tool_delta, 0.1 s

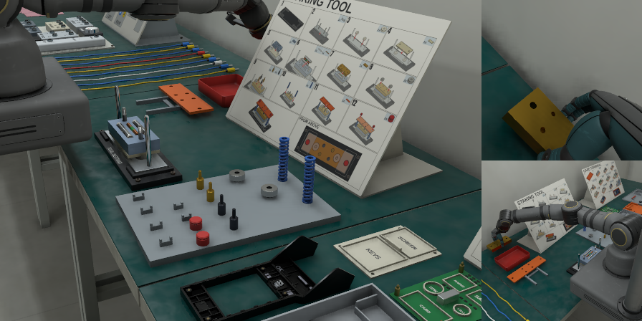R 94 387 1341, 0 100 0, 89 0 45, 50, tips 13 9 105, 17 71 105, 3 72 106. Base. Camera 434, 0 42 91, 100 -1 0

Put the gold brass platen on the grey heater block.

R503464435500500500485t503537490i500477496m500486497 B500500500
